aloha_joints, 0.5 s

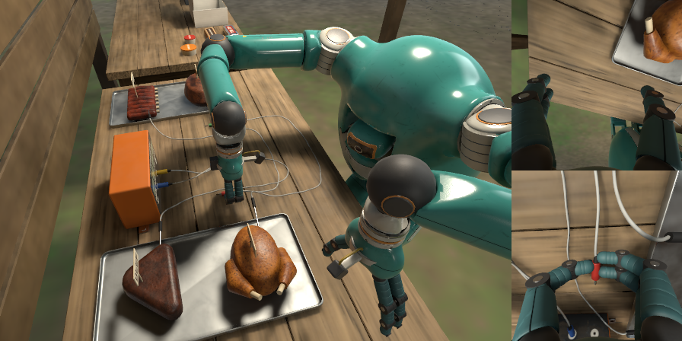R joints 108 53 -75 103 90 -88 0, 498 -90 25, 4 -1 -100, 26 96 0, 4, tips 0 -12 128, 12 9 129, -12 9 131. L joints 106 88 -62 113 -74 98 -38, 450 288 140, 0 0 -100, 0 -100 0, 126, tips 0 75 145, 12 -74 147, -12 -74 147. Torso joints 401. Base. Camera 716 423 641, -36 -63 -69, -86 51 -1
[1.854, 1.536, -1.088, 1.976, -1.284, 1.706, -0.657, 1.00, 0.000, 0.075, 0.145, 0.012, -0.074, 0.147, -0.012, -0.074, 0.147, 1.879, 0.921, -1.301, 1.800, 1.569, -1.533, -0.008, 0.03, 0.000, -0.012, 0.128, 0.012, 0.009, 0.129, -0.012, 0.009, 0.131, 0.401, 0.000, 0.000, 0.000]

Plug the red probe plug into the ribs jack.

[1.851, 1.535, -1.090, 1.975, -1.285, 1.704, -0.658, 1.00, 0.000, 0.075, 0.145, 0.012, -0.074, 0.147, -0.012, -0.074, 0.147, 1.837, 1.166, -1.254, 1.840, 1.625, -1.548, -0.242, 0.00, 0.000, 0.001, 0.120, 0.012, -0.002, 0.124, -0.012, -0.003, 0.124, 0.402, 0.000, 0.000, 0.000]
